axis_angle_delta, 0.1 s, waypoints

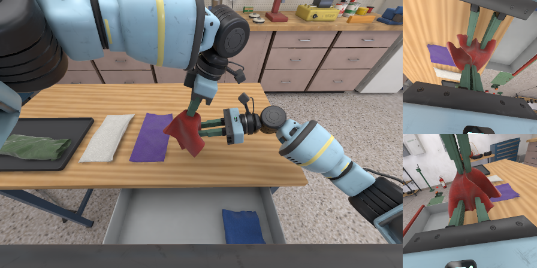R 507 -3 995, 1 98 -19, 100 -1 0, 25. L 513 28 1067, -1 36 -93, -100 1 1, 3. Base. Head 0 49. Camera 170 0 1356, 66 0 -75, 0 -100 0

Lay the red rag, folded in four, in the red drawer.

right position: 0.0 -0.2 0.0; gripper: 3.1
left position: 0.0 0.0 0.0; rotation: -1.00 -0.04 -0.03 0.8; gripper: 0.6
base: 0.0 0.0 0.0
